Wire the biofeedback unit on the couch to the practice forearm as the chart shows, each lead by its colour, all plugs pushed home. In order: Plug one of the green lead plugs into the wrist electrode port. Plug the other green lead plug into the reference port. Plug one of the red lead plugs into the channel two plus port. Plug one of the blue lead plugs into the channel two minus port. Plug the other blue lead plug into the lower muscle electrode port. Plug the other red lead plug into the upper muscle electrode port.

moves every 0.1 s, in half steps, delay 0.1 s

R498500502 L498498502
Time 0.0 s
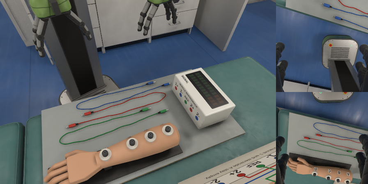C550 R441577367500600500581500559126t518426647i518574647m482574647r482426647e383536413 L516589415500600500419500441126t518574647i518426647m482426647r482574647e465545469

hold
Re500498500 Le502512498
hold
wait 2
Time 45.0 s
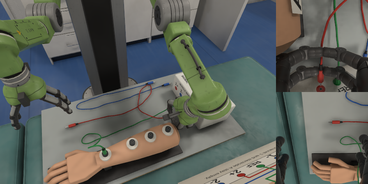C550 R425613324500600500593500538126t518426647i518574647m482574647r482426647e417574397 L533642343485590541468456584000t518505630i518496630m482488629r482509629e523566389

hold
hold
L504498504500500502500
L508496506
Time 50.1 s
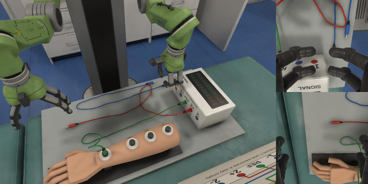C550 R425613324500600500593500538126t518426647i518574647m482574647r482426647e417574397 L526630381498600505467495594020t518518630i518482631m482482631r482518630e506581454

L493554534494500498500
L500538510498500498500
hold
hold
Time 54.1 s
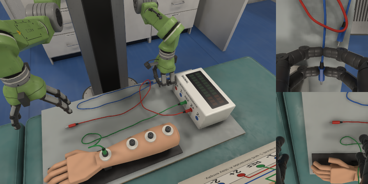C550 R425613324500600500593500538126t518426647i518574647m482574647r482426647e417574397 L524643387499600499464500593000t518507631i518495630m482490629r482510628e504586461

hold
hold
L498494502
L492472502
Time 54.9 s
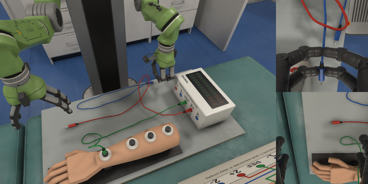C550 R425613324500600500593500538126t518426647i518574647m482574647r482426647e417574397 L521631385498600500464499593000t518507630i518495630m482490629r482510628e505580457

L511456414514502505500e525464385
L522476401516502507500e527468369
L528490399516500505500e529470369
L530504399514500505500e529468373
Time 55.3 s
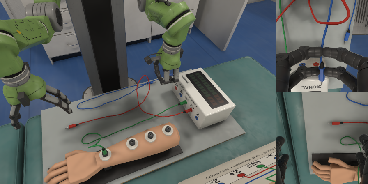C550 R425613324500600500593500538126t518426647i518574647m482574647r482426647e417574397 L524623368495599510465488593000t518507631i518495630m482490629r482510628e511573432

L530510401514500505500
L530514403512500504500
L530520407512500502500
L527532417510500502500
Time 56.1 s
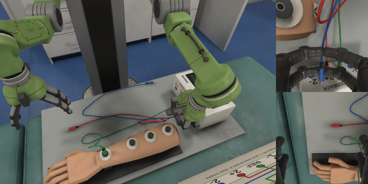C550 R425613324500600500593500538126t518426647i518574647m482574647r482426647e417574397 L535635334488594531466467588000t518507631i518496630m482490629r482510628e524561387

Re500498496 L504546500e502526494
L502530502498500498500
hold
L500502502
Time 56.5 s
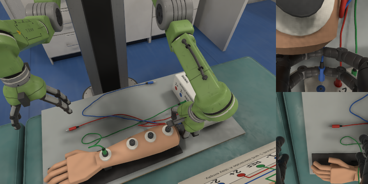C550 R425612324500600500593500538126t518426647i518574647m482574647r482426647e417573397 L536643333488594531466467588000t518507631i518496630m482490629r482510628e524563386

hold
L500500504498500500500
hold
hold
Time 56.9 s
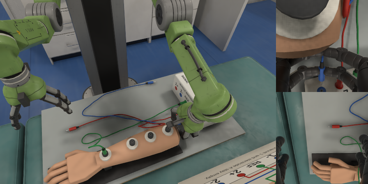C550 R425613324500600500593500538126t518426647i518574647m482574647r482426647e417573397 L536643333489595530466468588000t518507631i518496630m482490629r482510628e524564386

hold
L508494504498500504500
L514490505496500510500
L516492507
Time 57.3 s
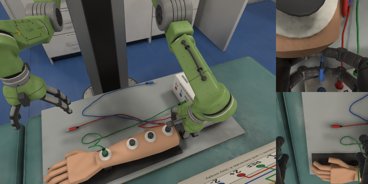C550 R425613324500600500593500538126t518426647i518574647m482574647r482426647e417574397 L537643333487595530467468589000t518507631i518496630m482490629r482510628e526564387

L514496507
L508498506
L506498506500498500500
L506498506
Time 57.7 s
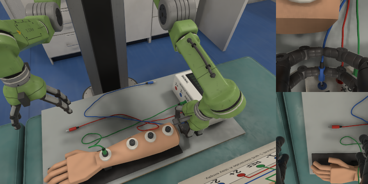C550 R425613324500600500593500538126t518426647i518574647m482574647r482426647e417574397 L539642334484595528468468589000t518507631i518496630m482490629r482510628e527564388

L508498506
L510498506
L510498506
hold
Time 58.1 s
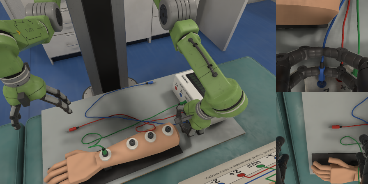C550 R425613324500600500593500538126t518426647i518574647m482574647r482426647e417574397 L541642335484595528467468589000t518507631i518496630m482490629r482510629e528564388

hold
hold
L506498504
L508498506
L510498508
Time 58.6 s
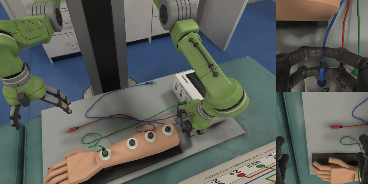C550 R425613324500600500593500538126t518426647i518574647m482574647r482426647e417574397 L541642335484595528467468589000t518507631i518496630m482490629r482510629e528564388

L512498508
L514498507
L518498509
L518498509
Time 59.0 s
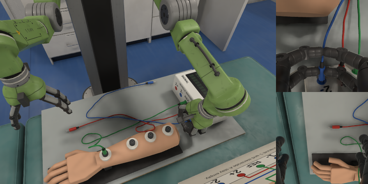C550 R425613324500600500593500538126t518426647i518574647m482574647r482426647e417574397 L543642335484595528467468589000t518507631i518496630m482490629r482510629e529564389

L518498509
L516498509
L510498506
L506498504
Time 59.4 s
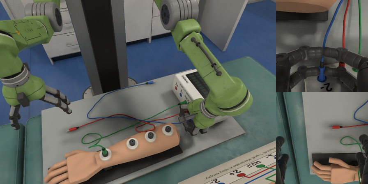C550 R425613324500600500593500538126t518426647i518574647m482574647r482426647e417573397 L544643336484595528467468589000t518507631i518496630m482490629r482510629e529564389

L500498504
L498498502
L498498502
L498498502
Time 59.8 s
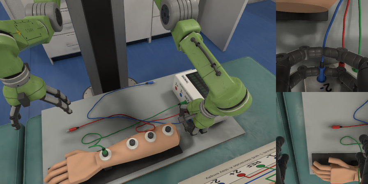C550 R425613324500600500593500538126t518426647i518574647m482574647r482426647e417574397 L544643336484595528467468589000t518507631i518496630m482490629r482510629e529564389

hold
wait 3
L494496502
hold
hold
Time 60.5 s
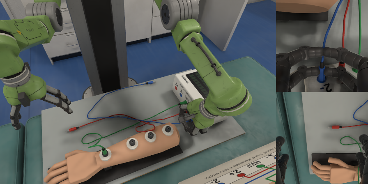C550 R426613324500600500593500538126t518426647i518574647m482574647r482426647e417574397 L543642336484595529467468589000t518507631i518496630m482490629r482510629e529564389

hold
Li500527476
Lt500487489i500519484m500520487r500481487
Lt500500497i500502495m500505497r500495497
Lt500510500i500488500m500494501r500506501
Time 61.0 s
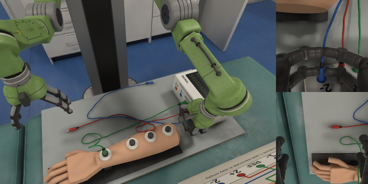C550 R426613324500600500593500538126t518426647i518574647m482574647r482426647e417573397 L543642336484595529467468589000t518508630i518495630m482489629r482511629e529564389

Lt500511500i500486500m500492501r500508502
Lt500511501i500485502m500492501r500509502
Lt500504500i500493501r500505501
Lm500499500r500501500
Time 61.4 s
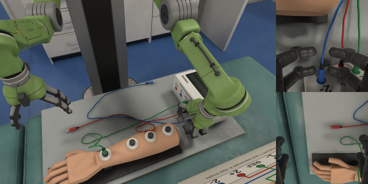C550 R425613324500600500593500538126t518426647i518574647m482574647r482426647e417574397 L542642335484595528467468589022t518519630i518481630m482481630r482519631e528564389

L500496502i500501500
L500476496m500501500
L496454490e498482494
L486432493494504498500e488492512
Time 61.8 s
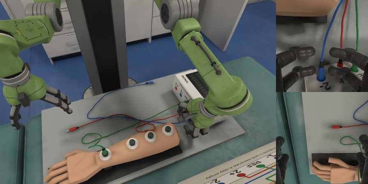C550 R425613324500600500593500538126t518426647i518574647m482574647r482426647e417573397 L543638334484595528467468589021t518518630i518482630m482482630r482518630e528562388

L474426511492506496500
L460442542490506494500
L453470572490504496500
L446486590490504496500
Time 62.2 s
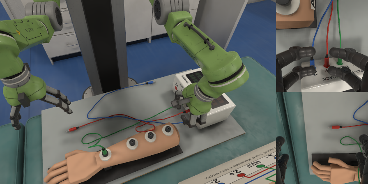C550 R425613324500600500593500538126t518426647i518574647m482574647r482426647e417573397 L535627341489597521469477592020t518518630i518482630m482482630r482518630e521566402

L444494596492506496500
L442498600492506496500
L442500602492506496500
L442504602492506496500e467528619
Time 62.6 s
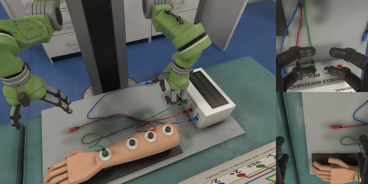C550 R425613324500600500593500538126t518426647i518574647m482574647r482426647e417573397 L524625360494599513472486595020t518518630i518482630m482482630r482518630e512573427

L442508602490506498500e471528617
L444516600490506498500e477524619
L444524598490506498500
L450538590492506496500
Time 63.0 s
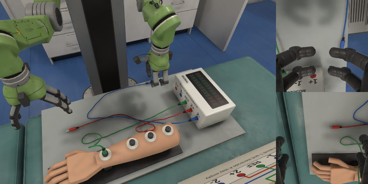C550 R425613324500600500593500538126t518426647i518574647m482574647r482426647e417573397 L511628380498600504476495597020t518518630i518482630m482482630r482518630e506578452

L457552578492506498500
L472556553494504498500
L487548526
L496530508
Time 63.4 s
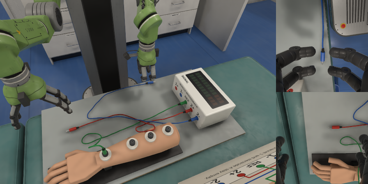C550 R425612324500600500593500538126t518426647i518574647m482574647r482426647e417573397 L505638390501600500479500598020t518518630i518482630m482482630r482518630e506582467

hold
hold
hold
hold
hold
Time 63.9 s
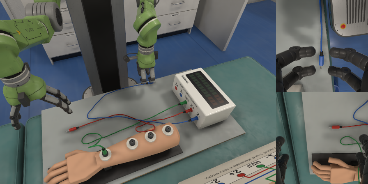C550 R425613324500600500593500538126t518426647i518574647m482574647r482426647e417573397 L505640391500600500479500598020t518518630i518482630m482482630r482518630e506583467

L502500500
hold
L502500502
hold
hold
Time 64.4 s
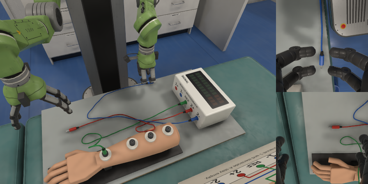C550 R425613324500600500593500538126t518426647i518574647m482574647r482426647e417573397 L505640391500600500479500598020t518518630i518482630m482482630r482518630e506583467

L498514498500490500500
L496532496500482500500
L498544496500482500500
L498546498498486500500
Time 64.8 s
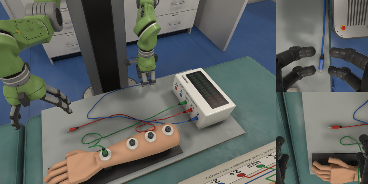C550 R425613324500600500593500538126t518426647i518574647m482574647r482426647e417573397 L505645390500600501470500595020t518518630i518482630m482482630r482518630e506584466

L500538500
L500526502
L500512502
hold
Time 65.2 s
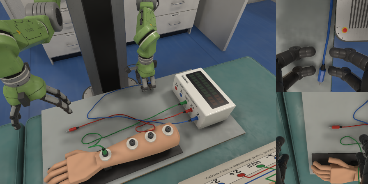C550 R425613324500600500593500538126t518426647i518574647m482574647r482426647e417573397 L505651389500600500467500594020t518518630i518482630m482482630r482518630e506586466

Lt500500501
hold
Lt501498501i500502501m500502501r500498501
Lt500496501i500504501m500504501r500496501
Li500505500m500505500
Lt500496500i500505500m500505500r500495500
Lt500496500i500505500m500505500r500495500
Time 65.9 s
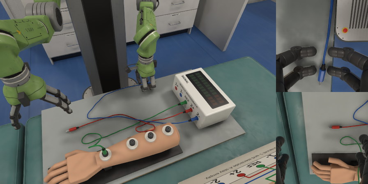C550 R425613324500600500593500538126t518426647i518574647m482574647r482426647e417573397 L505651389500600500467500594014t518515631i518485631m482485631r482516631e506586467

Li500505500m500505500r500495500
Lt500497500i500505500m500505500r500495500
Lt500497500i500505500m500501500r500501500
Lt500496500i500505500r500501500
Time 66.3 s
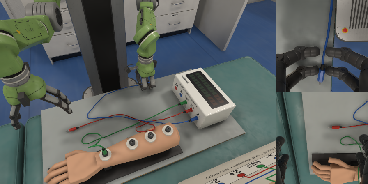C550 R425613324500600500593500538126t518426647i518574647m482574647r482426647e417573397 L505651389500600500467501594005t518512631i518491631m482488631r482513631e506586466

Lt500496500i500505500
Lt500496500i500505500
Lt500496500i500505500
Lt500496500i500506500
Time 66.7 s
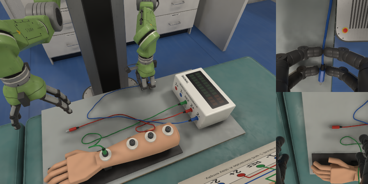C550 R425613324500600500593500538126t518426647i518574647m482574647r482426647e417573397 L505651389500600499467501594000t518509631i518494631m482488631r482514631e506586466

Lt500495500
Lt500496497i500507496m500506497r500494497
Lt500488491i500518486m500518489r500482489
Lt500482485i500527476m500526480r500473481
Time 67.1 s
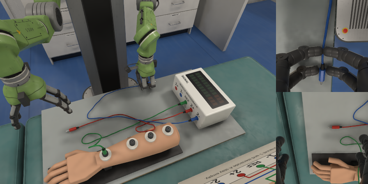C550 R425613324500600500593500538126t518426647i518574647m482574647r482426647e417573397 L505651389500600499467501594000t518508632i518494632m482489630r482513630e506586467

Lt500480484i500529474m500527478r500472479
L500502502
L500492502
L500478502r500474480e500500498
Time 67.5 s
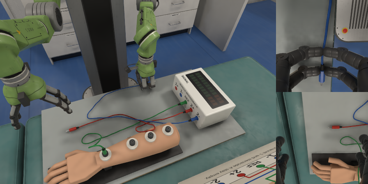C550 R425613324500600500593500538126t518426647i518574647m482574647r482426647e417573397 L505651389500600500467500594000t518508631i518495630m482491629r482511629e506586467

L500460500m500527479e500494498
L500452502r500473480e500488498
L500466502t500480484
hold
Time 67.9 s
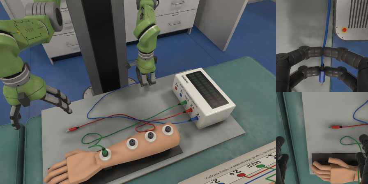C550 R425612324500600500593500538126t518426647i518574647m482574647r482426647e417573397 L505643389500600499467501594000t518507631i518495631m482491629r482511629e506584467

hold
hold
L499486484498496510500
L497474468493492520500
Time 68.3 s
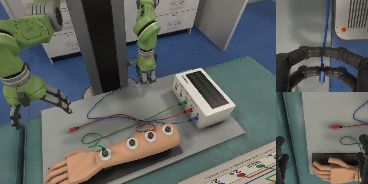C550 R425613324500600500593500538126t518426647i518574647m482574647r482426647e417573397 L505643389500600500467500594000t518507631i518495631m482491629r482511629e506584466

L496464452489490528500
L494462446487488534500
L496458440485486535500
L496460438485486533500
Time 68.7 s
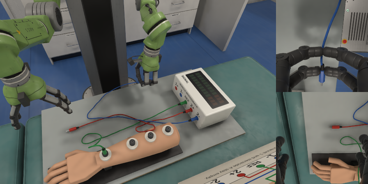C550 R425613324500600500593500538126t518426647i518574647m482574647r482426647e417573397 L503635378479597491459500591000t518507631i518495631m482491629r482511629e505583459

L494462438483486533500
L492464438483486533500
L494464438481488533500
L495466436481488533500
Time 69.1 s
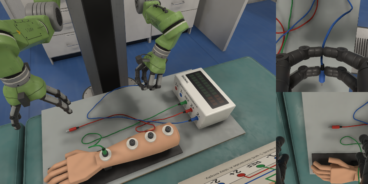C550 R425613324500600500593500538126t518426647i518574647m482574647r482426647e417573397 L502627364459588477451500587000t518507631i518495631m482491629r482511629e507583452

L495468436479486533500
L493468436479486531500
L492468438479486531500
L493470436477486531500
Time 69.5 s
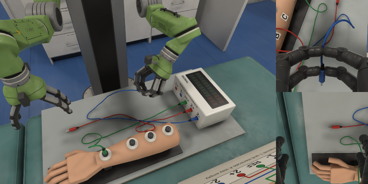C550 R425613324500600500593500538126t518426647i518574647m482574647r482426647e417573397 L500620350443572461443500582000t518507631i518495631m482491629r482511629e509584446

L491470436475486531500
L491470436475486529500
L491470436475486529500
L491470436475486529500
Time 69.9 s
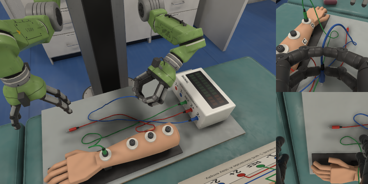C550 R425613324500600500593500538126t518426647i518574647m482574647r482426647e417573397 L498614336434551444435500576000t518507631i518495631m482491629r482511629e511587441

L491472436473484529500
L489474435473484527500
L487476435473486527500
L485478433471486527500
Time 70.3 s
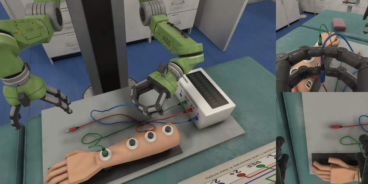C550 R425613324500600500593500538126t518426647i518574647m482574647r482426647e417573397 L497607321433526431428500570000t518507631i518495631m482491629r482511629e513589436

L483488435473486523500
L480498443477488519500
L480508459486492511500
L483516477492494506500
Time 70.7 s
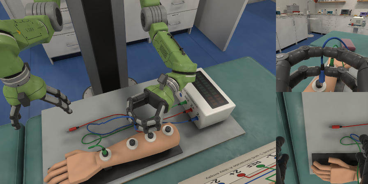C550 R425613324500600500593500538126t518426647i518574647m482574647r482426647e417573397 L494604308436503423423500564000t518507631i518495631m482491629r482511629e513592429

L486514491
L494506500
hold
hold
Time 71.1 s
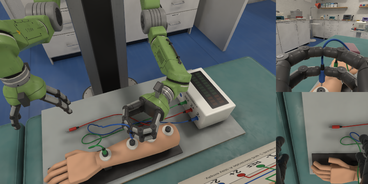C550 R425613324500600500593500538126t518426647i518574647m482574647r482426647e417573397 L492607305438500422422500562000t518507631i518495631m482491629r482511629e513592428

hold
hold
L502504502498500504500
L504510502498500506500
L504512502
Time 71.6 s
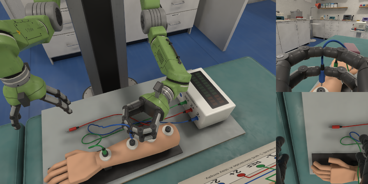C550 R425613324500600500593500538126t518426647i518574647m482574647r482426647e417573397 L492607305438499422422499562000t518507631i518495631m482491629r482511629e513593428

L500510502
L500510502
L500508502
L500506502
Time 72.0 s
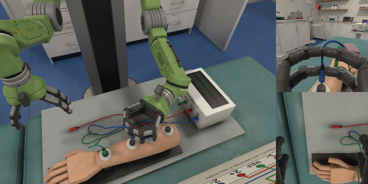C550 R425613324500600500593500538126t518426647i518574647m482574647r482426647e417573397 L492610305438498422422499562000t518507631i518495631m482491629r482511629e513593427

L500506502
L500508502
L500508502
hold
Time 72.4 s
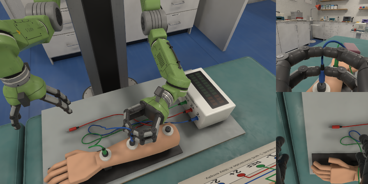C550 R425613324500600500593500538126t518426647i518574647m482574647r482426647e417573397 L492611305438498422422499562000t518507631i518495631m482491629r482511629e513593427

hold
hold
L500508502
L500514502
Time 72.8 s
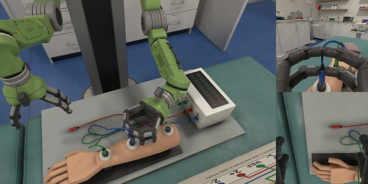C550 R425613324500600500593500538126t518426647i518574647m482574647r482426647e417573397 L492611305438498422422499562000t518507631i518495631m482491629r482511629e513593426

L500520504
L502520504
L500522504
L500524504
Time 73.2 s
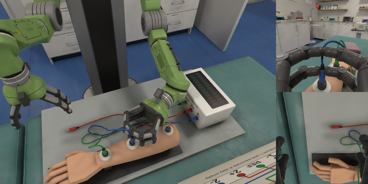C550 R425612324500600500593500538126t518426647i518574647m482574647r482426647e417573397 L492613305438497422422499562000t518507631i518495631m482491629r482511629e513594426

hold
hold
L500506504i500529474
L500500504
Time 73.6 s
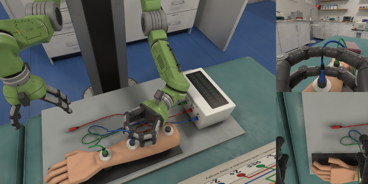C550 R425613324500600500593500538126t518426647i518574647m482574647r482426647e417573397 L492614305438497422422499562000t518507631i518495631m482491629r482511629e513594426

L500496504t500480483m500527479
L500494504
hold
L500494502
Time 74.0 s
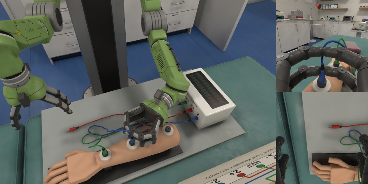C550 R425613324500600500593500538126t518426647i518574647m482574647r482426647e417573397 L492614305438498422422499562000t518507631i518496631m482491629r482511629e513594426

hold
hold
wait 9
Rt500505500i500495500m500495500r500505500 Lt500482486i500526478m500525482r500475483
Rt500511500i500489500m500489500r500511500 Lt500493493i500512490m500513492r500486492
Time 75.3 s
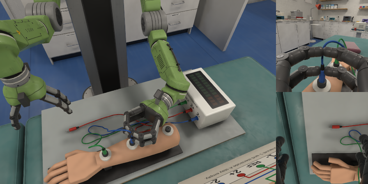C550 R425613324500600500593500538126t518427647i518573647m482573647r482427647e417573397 L492614305438498422422499562000t518507631i518495631m482491629r482511629e513594426

Rt500512500i500489500m500489500r500511500 Lt500506498i500494498m500497499r500501499
Rt500510500i500489500m500489500r500511500 Lt500511500i500487500m500491501r500507501
Rt500507500i500489500m500489500r500511500 Lt500511500i500485500m500490501r500507501
Rt500505500i500489500m500489500r500511500 L500500504t500507501i500489502m500491502r500507502
